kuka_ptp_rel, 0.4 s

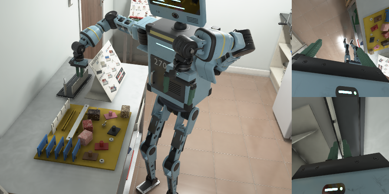R joints 84 100 -106 97 -92 62 -34, 240 -632 99, -1 -1 -100, 51 -86 0, 16. L joints -26 144 38 74 133 -93 19, 479 354 505, 0 0 -100, 0 -100 0, 110. Torso joints 516. Base. Camera 1334 916 1130, -64 -55 -54, -68 73 7

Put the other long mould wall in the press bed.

R: PTP_REL {A1 1.45, A2 -4.56, A3 6.72, A4 3.15, A5 -1.33, A6 8.16, A7 7.51}
R: GRIP(27.6)
L: PTP_REL {A1 -0.06, A2 0.05, A3 0.01, A4 -0.10, A5 0.01, A6 -0.01, A7 -0.03}
